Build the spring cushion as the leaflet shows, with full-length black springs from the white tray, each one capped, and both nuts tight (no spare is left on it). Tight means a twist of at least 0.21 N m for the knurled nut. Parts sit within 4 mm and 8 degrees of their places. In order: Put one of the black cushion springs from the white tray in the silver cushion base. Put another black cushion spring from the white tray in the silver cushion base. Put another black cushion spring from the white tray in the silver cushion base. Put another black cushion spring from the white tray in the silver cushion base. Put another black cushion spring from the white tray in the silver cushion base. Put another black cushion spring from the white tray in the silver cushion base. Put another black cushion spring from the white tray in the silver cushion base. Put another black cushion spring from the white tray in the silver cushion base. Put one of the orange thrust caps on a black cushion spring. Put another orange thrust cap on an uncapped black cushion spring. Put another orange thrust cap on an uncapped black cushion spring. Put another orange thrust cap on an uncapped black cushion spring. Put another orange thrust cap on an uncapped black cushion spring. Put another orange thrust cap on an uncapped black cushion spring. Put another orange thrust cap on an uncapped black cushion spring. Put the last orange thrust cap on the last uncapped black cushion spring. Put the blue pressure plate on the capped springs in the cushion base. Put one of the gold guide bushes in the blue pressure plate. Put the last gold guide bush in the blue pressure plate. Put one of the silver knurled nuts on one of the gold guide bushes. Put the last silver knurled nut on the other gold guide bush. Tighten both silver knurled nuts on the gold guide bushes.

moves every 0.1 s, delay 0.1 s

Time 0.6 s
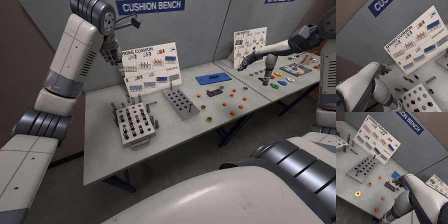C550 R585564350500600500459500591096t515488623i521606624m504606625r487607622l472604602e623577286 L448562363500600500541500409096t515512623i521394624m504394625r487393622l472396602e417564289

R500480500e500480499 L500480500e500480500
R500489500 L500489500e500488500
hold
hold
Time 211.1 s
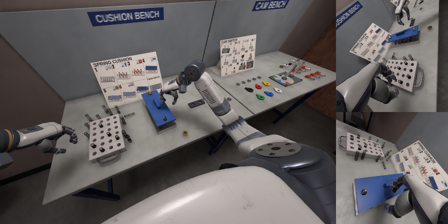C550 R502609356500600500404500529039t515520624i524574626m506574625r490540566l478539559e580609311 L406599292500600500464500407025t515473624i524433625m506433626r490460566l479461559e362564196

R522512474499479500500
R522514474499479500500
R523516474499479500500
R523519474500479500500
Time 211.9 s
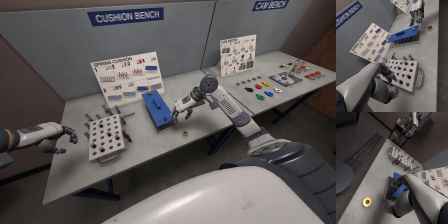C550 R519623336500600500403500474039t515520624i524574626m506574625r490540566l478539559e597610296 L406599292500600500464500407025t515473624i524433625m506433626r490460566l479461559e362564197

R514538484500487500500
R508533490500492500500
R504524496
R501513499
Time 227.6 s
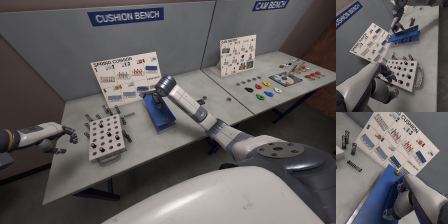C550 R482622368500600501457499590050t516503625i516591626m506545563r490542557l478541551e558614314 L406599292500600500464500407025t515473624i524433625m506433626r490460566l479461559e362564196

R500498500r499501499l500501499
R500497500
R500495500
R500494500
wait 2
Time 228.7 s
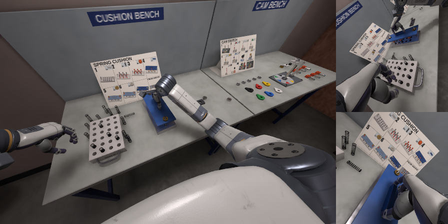C550 R482621368500600500457500590050t516502625i516591626m506545563r490543556l478542551e557614314 L406599292500600500464500407025t515473624i524433625m506433626r490460566l479461559e362564196

R500499499
R500501499
R500501499
R500501499
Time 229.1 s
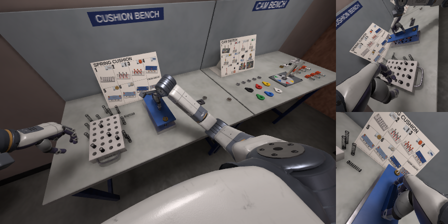C550 R482622368500600501457499590050t516503625i516591626m506545563r490543556l478542551e558614314 L406599292500600500464500407025t515473624i524433625m506433626r490460566l479461559e362564196

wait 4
R501501499
hold
hold
hold
R500500500
R500498500
R500497500
R500496500
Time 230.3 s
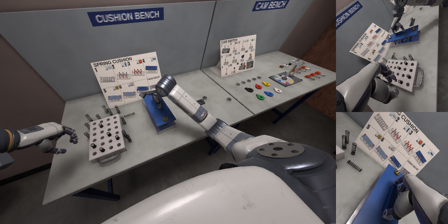C550 R482622368500600500457500590050t516503625i516591626m506545563r490543556l478542551e558614314 L406600292500600500464500407025t515473624i524433625m506433626r490460566l479461559e362564196

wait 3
R500496500
R500496500500501500500
R500498500
R500500500
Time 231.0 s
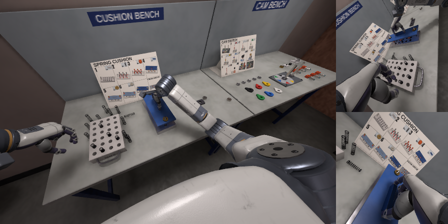C550 R482622368500600500457500591050t516503625i516591626m506545563r490543556l478542551e557614314 L406599292500600500464500407025t515473624i524433625m506433626r490460566l479461559e362564196

R500501499
R500502500
hold
R500502500t504545492r500501500
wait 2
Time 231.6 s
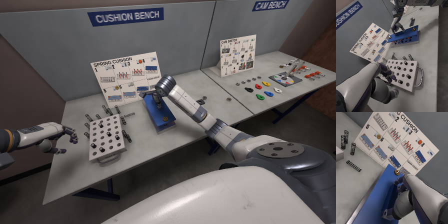C550 R482622369500600501457499590051t515502625i515591626m506545563r490543556l478542550e557614314 L406600292500600500464500407025t515473624i524433625m506433626r490460566l479461559e362564197

R500503500t503535497i501466497
Rt501512501i500488501
Rt500499500i500501500
R500503500499500500500t500497500i501503500
Rt500496500i500505500
Rt500494500i500507500m500499505r500498503l500498504
Rt500493499i499507499m500499506r500499503l500499503
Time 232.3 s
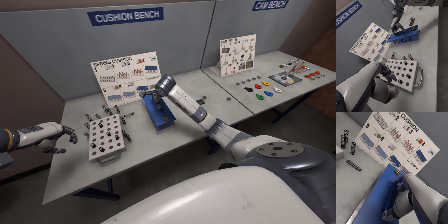C550 R482623369500600500457500590060t515496625i516598626m506544564r490543557l478541551e557615314 L406600292500600500464500407025t515473624i524433625m506433626r490460566l479461559e362564196

Rt500496499i499505498m500500506r500498506l501498505
Rm500500506r500499503l501499502
R500497500i500501500m500500505r500500502l500500502
R500489500i500499501r500500502l500500502
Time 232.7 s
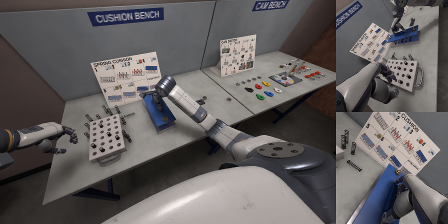C550 R482623368500600500457500590066t515492624i515603624m506544572r490541561l478540555e557615314 L406599292500600500464500407025t515473624i524433625m506433626r490460566l479461559e362564196

R500480500m500500502
R500475500r500500502
R500479499r500500502l501500502
R500487500r500500502
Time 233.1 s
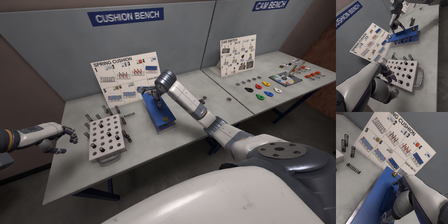C550 R482615368500600500457500590065t515492624i515600625m506544574r490541564l478539558e555612317 L406600292500600500464500407025t515473624i524433625m506433626r490460566l479461559e362564197

hold
Rr500499501l500500501
R500500500r500499501
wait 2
R500499500
R500499501
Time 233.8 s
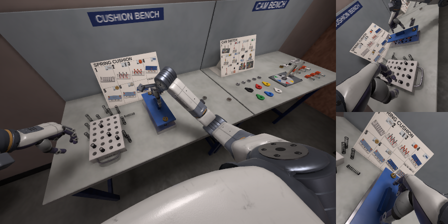C550 R482614368500600500457500590065t515492624i515600626m506544574r490540566l478539559e555611318 L406599292500600500464500407025t515473624i524433625m506433626r490460566l479461559e362564197

hold
hold
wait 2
Rt500499500i502502500m500500510
Rt500498499i505504499m499512532
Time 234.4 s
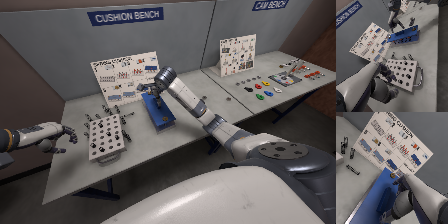C550 R482613369500600500457500590065t515492624i515600626m506544575r490540566l478539559e555611318 L406599292500600500464500407025t515473624i524433625m506433626r490460566l479461559e362564197

Rt500497499i507505499m499541547
Rt500496499i506504499m500554537
Rm501548517
Rt500499500i502500500m501527503
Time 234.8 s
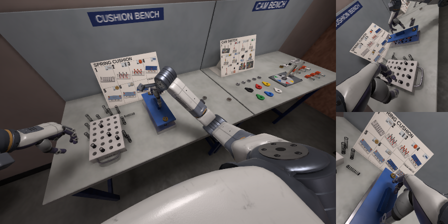C550 R482613369500600500457500590094t515488623i523605624m505588625r490540566l478539559e555611318 L406599292500600500464500407025t515473624i524433625m506433626r490460566l479461559e362564197

hold
hold
R515504506t500510502i500490501m500489500
R531508513t500512501i500488500
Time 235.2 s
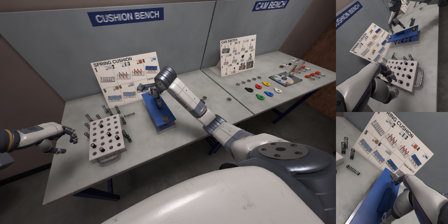C550 R482613369500600500457500590096t515488623i524604625m506605626r490540566l478539559e556611317 L406600292500600500464500407025t515473624i524433625m506433626r490460566l479461559e362564196

R546512520t500514501i500489500m500489500
R550514522t500511500i500491500m501489500
R553515523t500511500i500488500m501489500
R553515523t500511500m500488500
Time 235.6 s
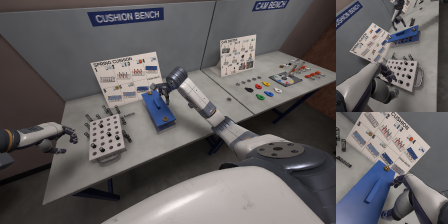C550 R499618376500600500457500590068t515505625i524588626m506589626r490540566l478539559e570611314 L406599292500600500464500407025t515473624i524433625m506433626r490460566l479461559e362564196

R553514523t500510500i500490500m500489500
R553514523500501500500t500508500i500495500m500495500
R554515524t500502500i500496500m500496500
R553515523t500502500
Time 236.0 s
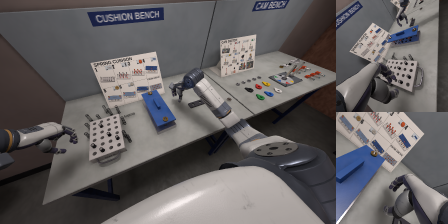C550 R519623384500600500458500591046t515516625i524577626m506578626r490540566l478539559e584609309 L406599292500600500464500407025t515473624i524433625m506433626r490460566l479461559e362564196

R554516523t500504499i500496499m500496499r500500499
R553515523t500502500i500499500m500499500r500501500
R553515523i500501500r500500501
R553515523m500501500r500500501
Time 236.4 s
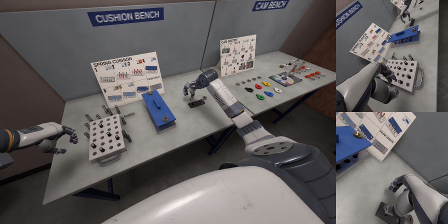C550 R539629393500600500458500591041t515519624i524574625m506575625r490540566l478539560e593606306 L406599292500600500464500407025t515473624i524433625m506433626r490460566l479461559e362564196

R552515523i500501500
R551515523
R546514520
R539512517
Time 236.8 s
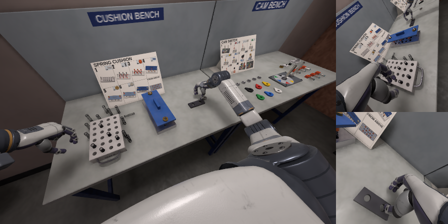C550 R559635402500600499458500591042t515518625i524575625m506576625r490540567l479539560e597602305 L406599292500600500464500407025t515473624i524433625m506433626r490460566l479461559e362564196

R528510512
R519508508
R509504504
R504501502
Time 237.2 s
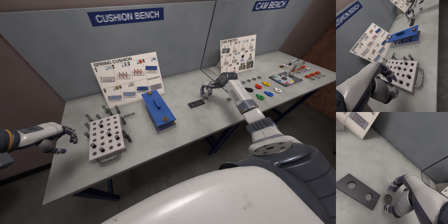C550 R569639406500600500458500591042t515518625i524575625m506576625r490540567l479539560e597601306 L406599292500600500464500407025t515473624i524433625m506433626r490460566l479461559e362564196

hold
R500500500
hold
R500501500500501500500
hold
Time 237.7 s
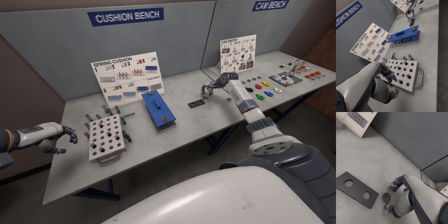C550 R570639406500600500458500591042t515518625i524575625m506576625r490540567l479539560e597601306 L406599292500600500464500407025t515473624i524433625m506433626r490460566l479461559e362564197

hold
hold
R499504499
R499509498
R499512499
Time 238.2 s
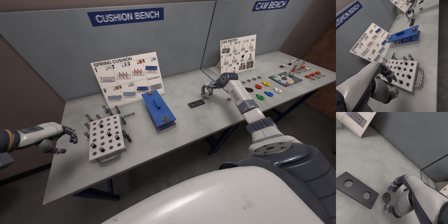C550 R569640406500600500459500591042t515518625i524575625m506576625r490540567l479539560e597602306 L406599292500600500464500407025t515473624i524433625m506433626r490460566l479461559e362564197

R500511500t500506500i500495500m500495500
R500508500
R500506500t500506500i500495500m500495500
Rt500505500i500495500m500495500
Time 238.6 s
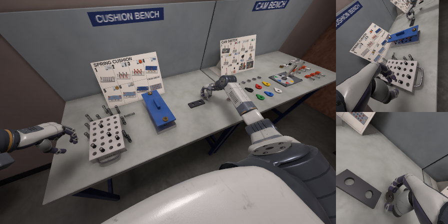C550 R569643406500600500459500591033t515523625i524571625m506571625r490540567l479539560e596603305 L406600292500600500464500407025t515473624i524433625m506433626r490460566l479461559e362564196

R500502500t500505500i500495500m500495500
Rt500505500i500495500m500495500
Rt500503499i500499499m500499499r500500499
Rt500508498i499497499m500497499r500500498l500500499
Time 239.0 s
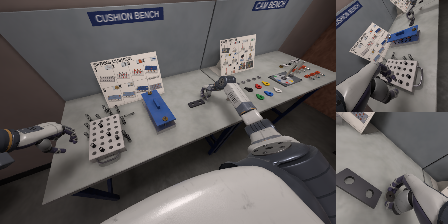C550 R569644406500600500459500591026t515526625i524567626m506568626r490540566l479539560e596603305 L406600292500600500464500407025t515473624i524433625m506433626r490460566l479461559e362564197

Rt501514496i499494498m500494497r500500497l501500497
Rt501515496i499493499m500493498r500500497
R497492500i499492498r500500497l501501497
R491477499m499493498r500500497
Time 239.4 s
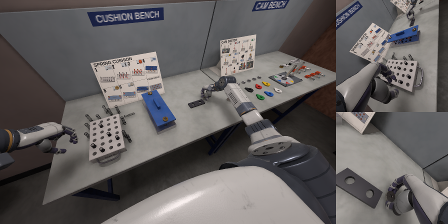C550 R569644406500600500459500591024t515528624i524567625m507568625r490540563l479540556e596603305 L406599292500600500464500407025t515473624i524433625m506433626r490460566l479461559e362564196

R479466498r500500497l500500498
R464465496r500500497l500500498
R451470495
R446475495r500501497l500501498
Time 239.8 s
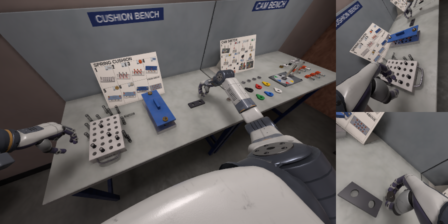C550 R557632405500600500459500591024t515528624i524567625m506567625r490540559l479540554e594602308 L406599292500600500464500407025t515473624i524433625m506433626r490460566l479461559e362564197

R444478495
R443480494
R442481494r500501499l500501498
R442482494
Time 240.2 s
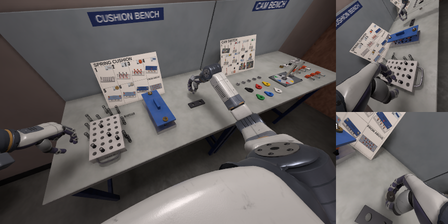C550 R536624403500600500459500591024t515528624i524567625m506567625r490541557l478541552e585603314 L406599292500600500464500407025t515473624i524433625m506433626r490460566l479461559e362564197

R441484494500499500500
R442485494r499501499
R442486494
R441486494
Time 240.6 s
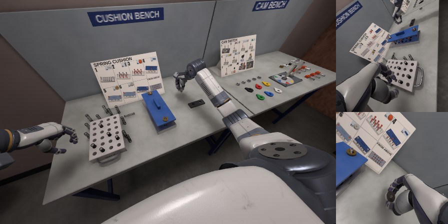C550 R514618401500600500458500591024t515528624i524567625m506567625r490542556l478542551e572603320 L406599292500600500464500407025t515473624i524433625m506433626r490460566l479461559e362564197

R441488494
R440489493
R441491493
R440492493
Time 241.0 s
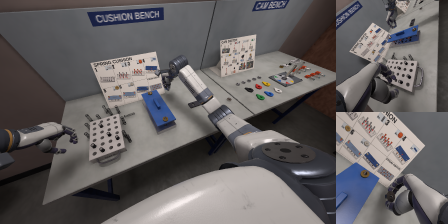C550 R492614398500600500458500591024t515528624i524567625m506567625r490542556l478542551e556602325 L406599292500600500464500407025t515473624i524433625m506433626r490460566l479461559e362564197

R444495494
R450498495
R462502496
R474505497
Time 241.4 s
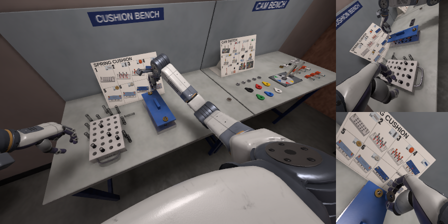C550 R472613396500600500458500591024t515528624i524567625m506567625r490542556l478542551e541599327 L406600292500600500464500407025t515473624i524433625m506433626r490460566l479461559e362564197

R486507498
hold
hold
hold
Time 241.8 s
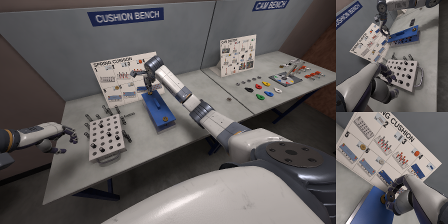C550 R469615396500600500458500591024t515528624i524567625m506567625r490542556l478542551e539599327 L406600292500600500464500407025t515473624i524433625m506433626r490460566l479461559e362564197

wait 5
R499500499
R499502499
R499504499
R500506500
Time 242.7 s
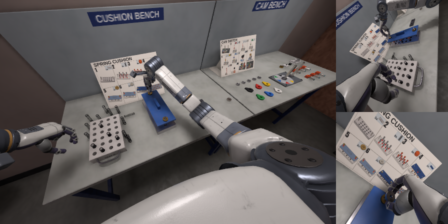C550 R469615396500600500458500591024t515528624i524567625m506567625r490542556l478542551e539600327 L406600292500600500464500407025t515473624i524433625m506433626r490460566l479461559e362564196

R500506500
R500506500
R500506500
R500507500
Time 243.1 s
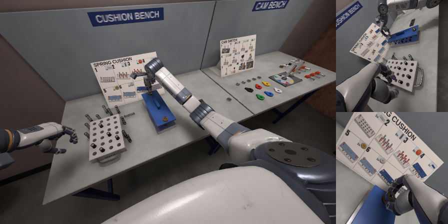C550 R468617396500600500458500591024t515527624i524566625m506567625r490542556l478542551e539601326 L406599292500600500464500407025t515473624i524433625m506433626r490460566l479461559e362564197

R500499501
hold
hold
hold
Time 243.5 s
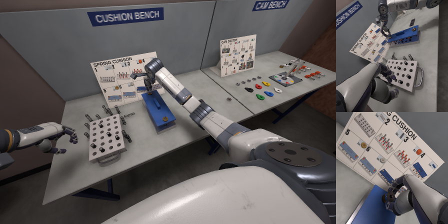C550 R469617396500600500458500591024t515527624i524566625m506567625r490542556l478542551e539600326 L406599292500600500464500407025t515473624i524433625m506433626r490460566l479461559e362564197

hold
hold
R500495500
R500491500
